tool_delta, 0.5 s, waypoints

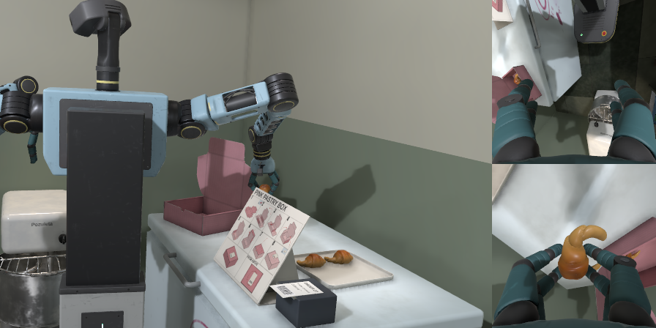R 93 421 1881, 14 96 26, -98 10 14, 26, tips 19 -22 130, 19 20 130, -19 20 131, -19 -20 130. L -610 304 1744, 38 92 8, -90 38 -20, 112, tips 19 66 131, 19 -66 131, -19 -66 131, -19 66 131. Base. Camera 612, 1 17 99, 100 -6 0

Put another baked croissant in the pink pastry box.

R432648526492495454484t500503499i500496499m500496499r500504499 L500500500t500500500i500501500m500501500r500500500 B500500500
